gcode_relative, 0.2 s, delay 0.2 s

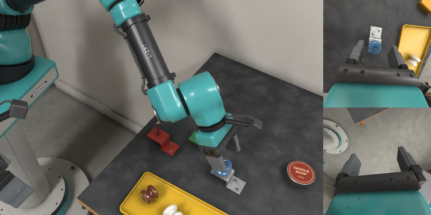R 500 -303 278, 36 16 -92, 88 -39 28, 94. L 827 20 102, 48 -11 -87, -23 -97 0, 62. Camera 844 -470 773, -25 63 -73, 92 38 2

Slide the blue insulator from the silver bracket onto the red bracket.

T2 G91 G1 X4.1 Y0.4 Z-15.0
